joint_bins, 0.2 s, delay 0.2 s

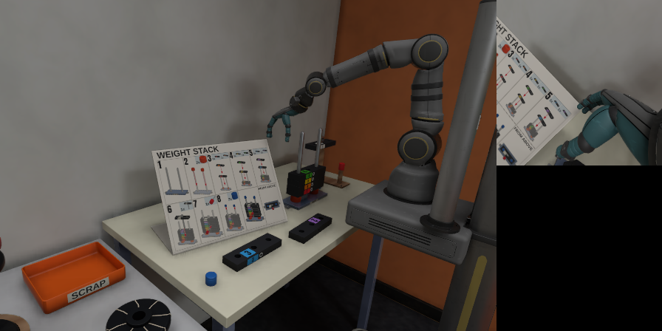R joints -4 -1 18 117 -18 29 42, 467 155 287, 1 15 -99, 100 -8 0, 69, tips 12 -2 104, 17 80 106, 3 81 105. Torso joints 589. Base. Camera -185 1040 515, 63 -72 -30, -74 -67 5

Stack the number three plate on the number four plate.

107 144 134 129 83 133 189 219 128 128 128 128 128 128 128 128 128 128 128 128 128
